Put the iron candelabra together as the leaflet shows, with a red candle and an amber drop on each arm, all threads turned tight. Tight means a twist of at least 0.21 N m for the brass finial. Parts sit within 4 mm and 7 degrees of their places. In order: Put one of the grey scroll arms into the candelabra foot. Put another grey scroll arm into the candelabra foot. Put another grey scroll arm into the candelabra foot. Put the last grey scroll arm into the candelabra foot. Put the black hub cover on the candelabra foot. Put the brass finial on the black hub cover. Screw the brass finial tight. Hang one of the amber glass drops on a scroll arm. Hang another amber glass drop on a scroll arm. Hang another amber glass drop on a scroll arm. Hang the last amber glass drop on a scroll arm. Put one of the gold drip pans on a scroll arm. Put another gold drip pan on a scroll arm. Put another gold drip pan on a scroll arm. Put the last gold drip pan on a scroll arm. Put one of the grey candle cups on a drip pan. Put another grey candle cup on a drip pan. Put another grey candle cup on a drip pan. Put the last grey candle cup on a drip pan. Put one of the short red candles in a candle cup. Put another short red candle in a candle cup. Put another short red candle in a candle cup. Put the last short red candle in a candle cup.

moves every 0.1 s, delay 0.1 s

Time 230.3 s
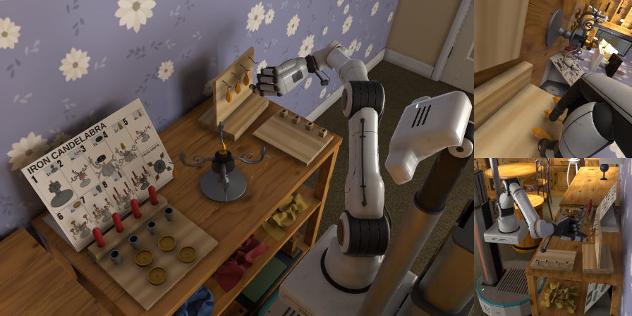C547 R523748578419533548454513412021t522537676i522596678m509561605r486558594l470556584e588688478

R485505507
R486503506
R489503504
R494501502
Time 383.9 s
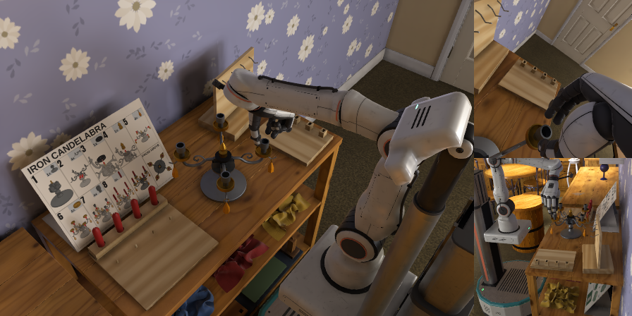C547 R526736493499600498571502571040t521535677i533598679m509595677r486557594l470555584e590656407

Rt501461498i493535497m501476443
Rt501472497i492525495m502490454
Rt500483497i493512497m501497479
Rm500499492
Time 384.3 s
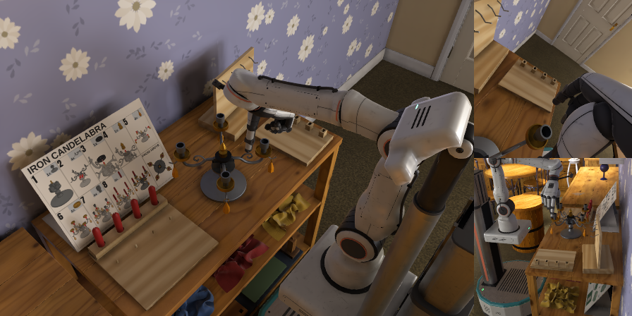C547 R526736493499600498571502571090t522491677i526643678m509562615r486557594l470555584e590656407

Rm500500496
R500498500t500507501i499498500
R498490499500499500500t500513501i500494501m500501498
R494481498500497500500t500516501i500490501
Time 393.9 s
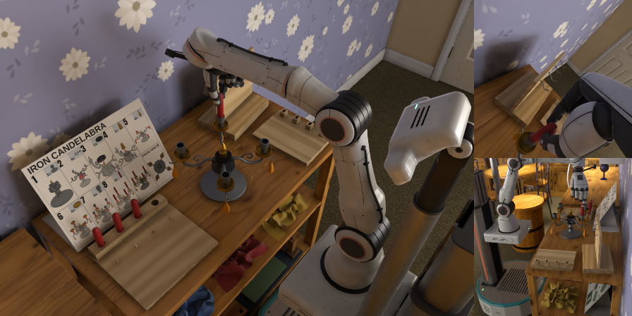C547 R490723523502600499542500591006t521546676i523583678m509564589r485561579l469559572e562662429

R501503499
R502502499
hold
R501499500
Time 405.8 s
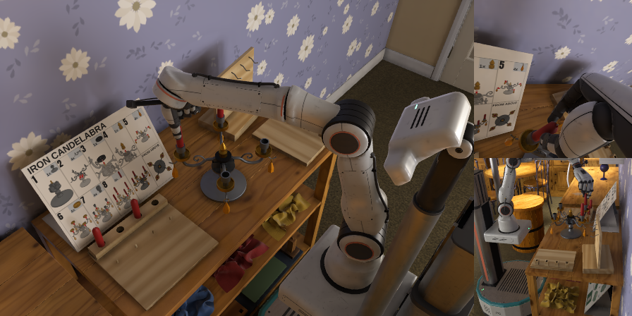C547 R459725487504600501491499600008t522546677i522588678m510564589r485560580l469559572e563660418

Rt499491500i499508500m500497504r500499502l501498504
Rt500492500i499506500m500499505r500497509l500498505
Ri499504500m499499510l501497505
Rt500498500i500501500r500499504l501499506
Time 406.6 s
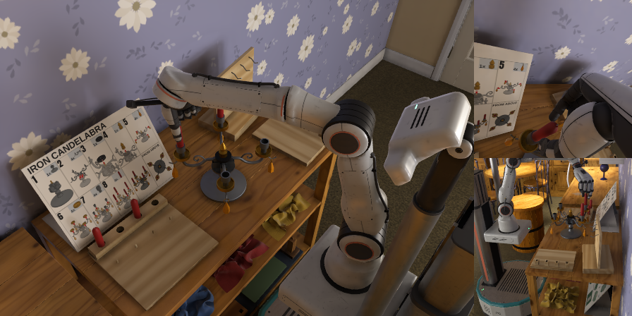C547 R459725487504600501491499600021t521537677i522596678m509562600r486557590l469556582e563660418

R500476499m500500503r500500503
R499472497500499500500m500500503l501500501
R493478491500496500500
R485492481500491500500
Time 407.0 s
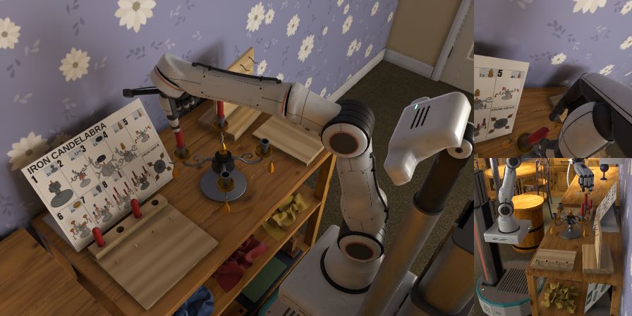C547 R458715486503600502489499599020t521537677i522596678m509561604r486557594l469556584e562660418

R476508472499487501500
R470521465499485501500
R467530462499483501500
R467536461499483501500
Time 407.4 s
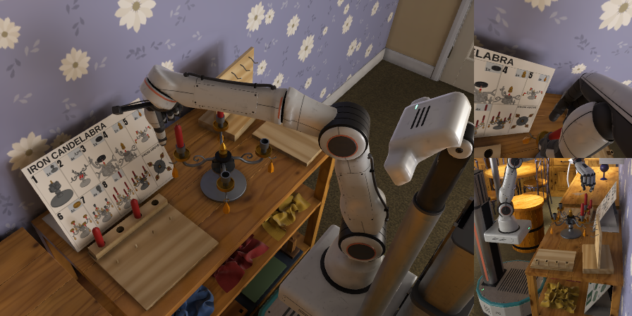C547 R446720473503600501470500595020t521537677i522596678m509561605r486557594l470556584e560661417

R469540463499484502500
R471543465499485502500
R474544468499486502500
R478544473499488502500
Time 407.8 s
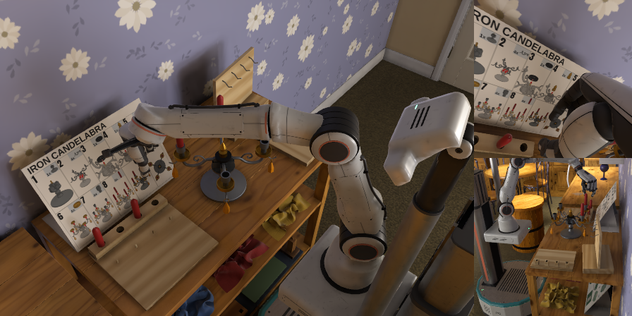C547 R432738458503600502448500585020t521537677i522596678m509561605r486557594l470556584e555663415

R485540480499491502500
R492529489499495502500
R498517496
R501507499
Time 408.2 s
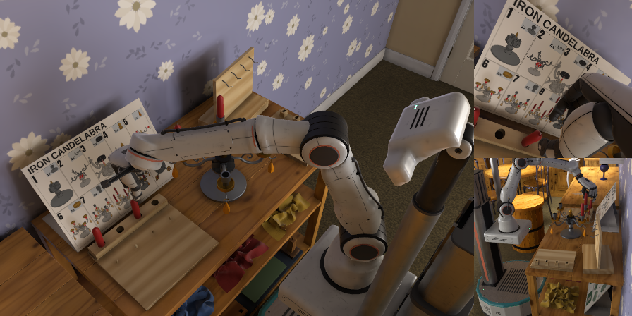C547 R426753450502600501439500579020t521537677i522596678m509561605r486557594l470556584e550665414

hold
hold
hold
R502509501
R502519501
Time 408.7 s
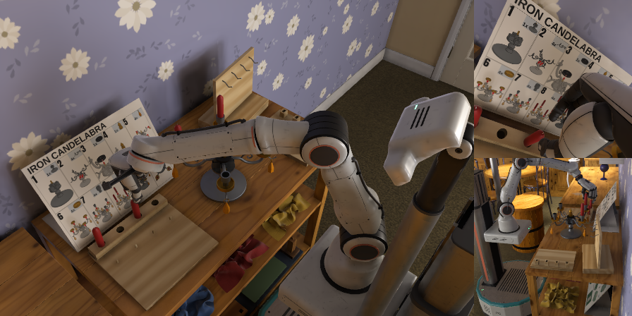C547 R426754450501600501439500579020t521537677i522596678m509561605r486557594l470556584e550665414

R502523500
R501520500
R501517500
R501514500
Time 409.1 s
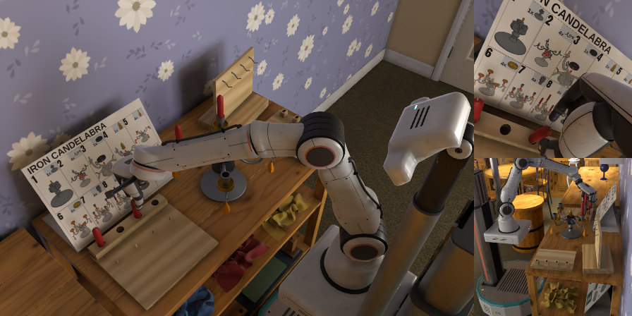C547 R426764450501600501439500579020t521537677i522596678m509561605r486557594l470556584e548666415

R502508500
R502502500
hold
Rt500503500i500497500
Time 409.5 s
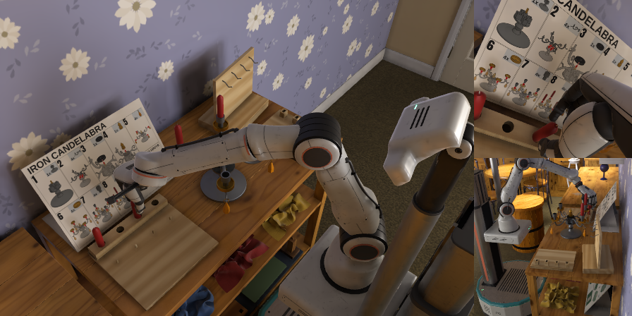C547 R426768450501600501439500579020t521537677i522596678m509561605r486557594l470556584e546666415

Rt500505500i500495500
Rt500505500
Rt500504500i500495500
Rt500504500i500495500
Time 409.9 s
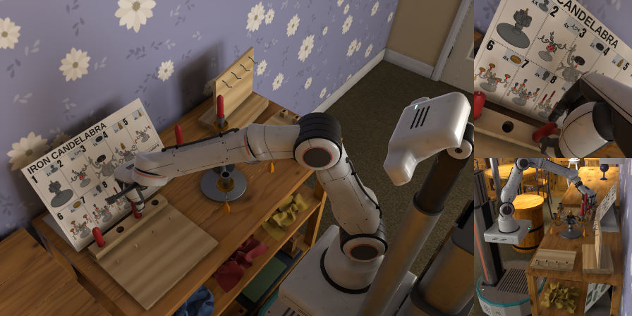C547 R426768450501600501439500579014t521541677i522593678m509561605r486557594l470556584e546666415

Rt500504500i500495500
Rt500504500i500494500
Rt499504500i500494500
Rt500501500i500498500
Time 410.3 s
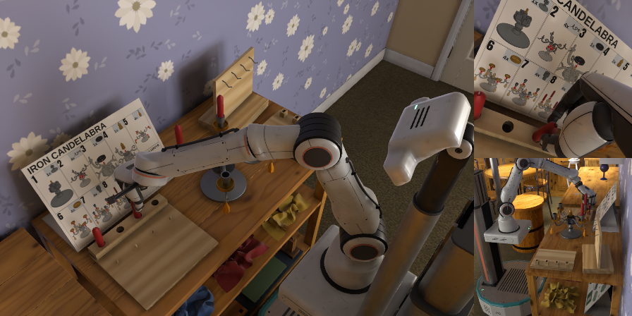C547 R426768450501600501439500579007t522546677i522587679m509561605r486557594l470556584e546666415

Rt501505498i501495498m500500499r500500498l500500499
Rt501510497i502490497m500500496r500500496l500500496
Rt501513496i502488496m500500495r500500496l501501496
Rm500500495r500500496l501501496
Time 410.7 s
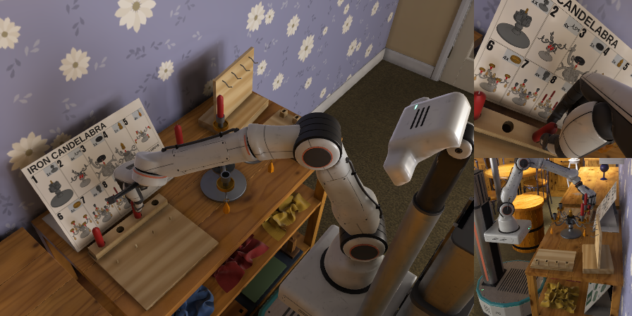C547 R426768450501600501439500579006t522546677i522585678m509562604r486557593l470556584e546666415

Rt501513496i502488496m500500495r500500496l501501497
Rm500500496r500501496l501501497
Rt501513497m500500496r500501496l500501497
Rm500500496r500501496l500501497
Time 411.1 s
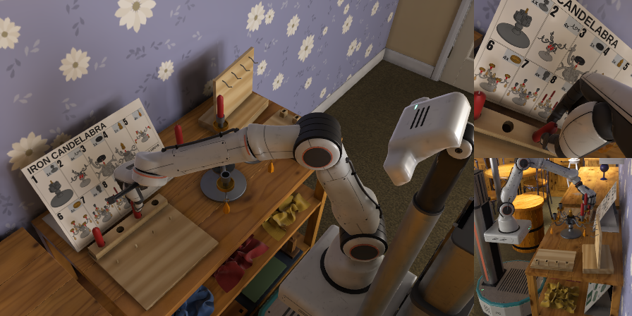C547 R426768450501600501439500579004t522547676i523585678m509562597r486558587l470557578e546666415

R501497500
R501489500i501488496m500500496r500501496l500501497
R501479500
R504470501500501500500m500501497r500501497l500501498
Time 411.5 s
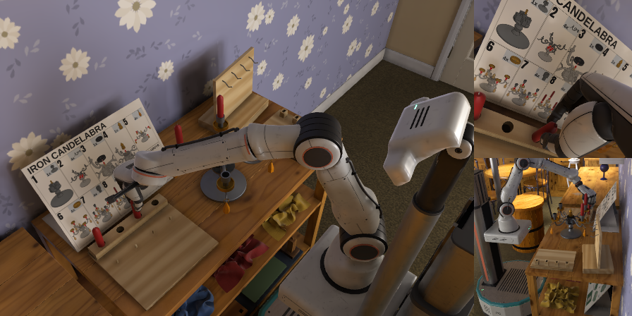C547 R426766450501600501439500579005t522547677i523585678m509562593r486558582l469559574e547666415

R508463503500503500500m500502498r499502498
R519457509500507500500
R532456514499512500500
R541460518499516500500
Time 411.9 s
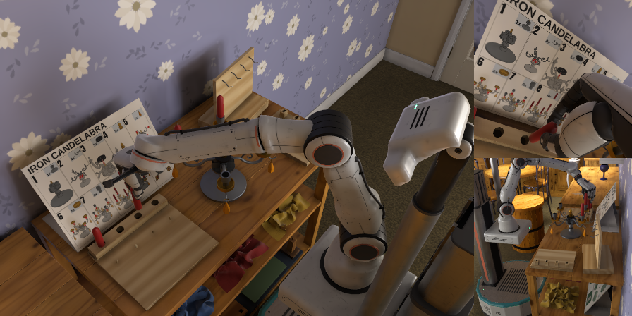C547 R428754451501600501442500581005t522547677i522585678m509564590r486560580l469560572e553663414

R545466519500518499500
R548469521500520498500
R550472522500521499500
R552475523500521499500
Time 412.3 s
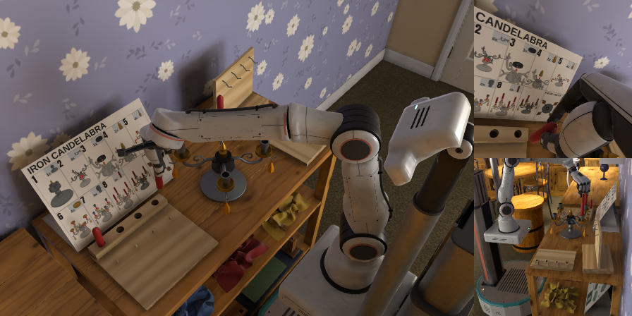C547 R449735460500600500467500594006t522547677i522585678m509564589r485560579l469560572e567659413

R553477522500521498500
R553479523500522498500
R553480524500522498500
R554482524500522498500
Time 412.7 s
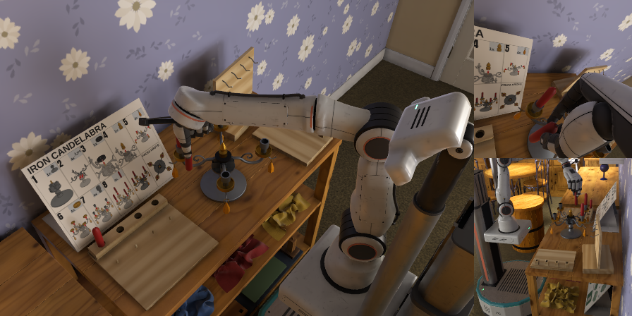C547 R471725469498600500498500600006t522547677i522585678m509564589r485560579l469560572e578657412

R555484524500523498500
R555486524500523498500
R555488524500523498500
R556490525500523498500
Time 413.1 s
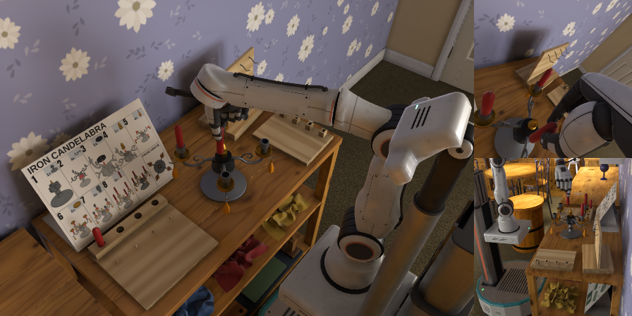C547 R494718479498600499532501595006t522547677i522585678m509564589r485560579l469560572e587656410

R554493524500522498500
R551498523500521498500
R544504520500518498500
R530510513500513498500
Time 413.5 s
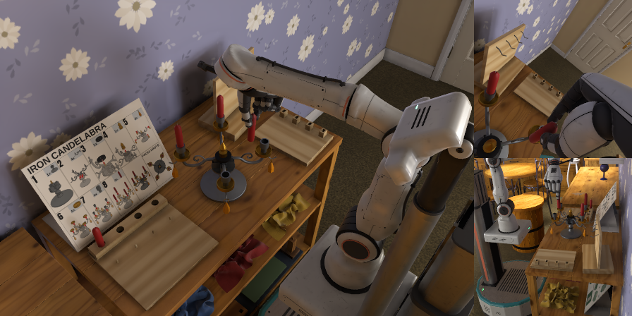C547 R518714489497600500561502579006t522547677i522585678m509564589r485560579l469560572e592657407

R517512507501508498500
R507508503
hold
hold
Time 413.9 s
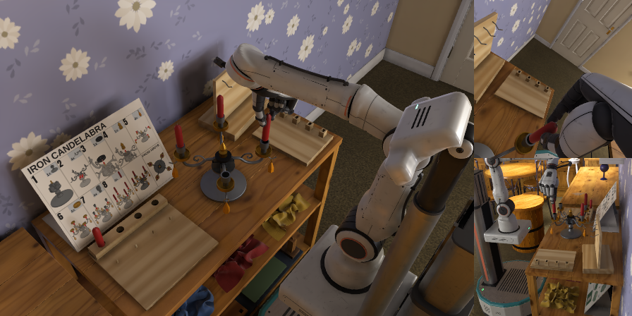C547 R527718493498600500571501571006t522548677i522585678m509564589r485560579l469560572e593657406

R501500501500500499500
R501500501
R500501500
R500502499
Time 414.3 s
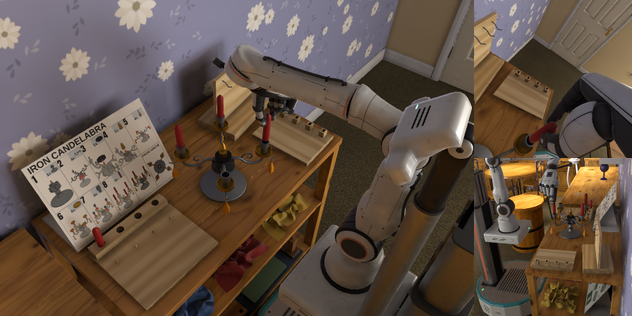C547 R527718493499600500571500571006t522548677i522585678m509564589r485560579l469560572e592657406

R500503499
R500503500
R500503500
R500503500
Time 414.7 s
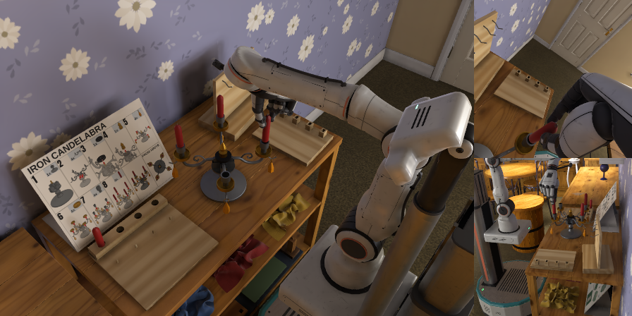C547 R526720493499600500571500571006t522548677i522585678m509564589r485560579l469560572e592657406

R500503500
R501504500
R501505500
R500504500
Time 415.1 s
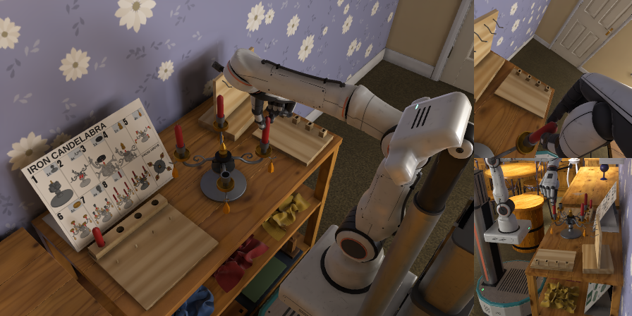C547 R526721493499600500571500571006t522548677i522585678m509564589r485560579l469560572e592657406

R500504500
R500505500
R500505500
R501504500
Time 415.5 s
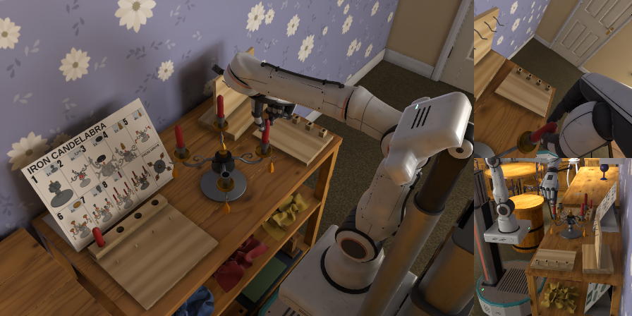C547 R526724493499600500571500571006t522548677i522585678m509564589r485560579l469560572e592657406

R501503500
hold
hold
hold
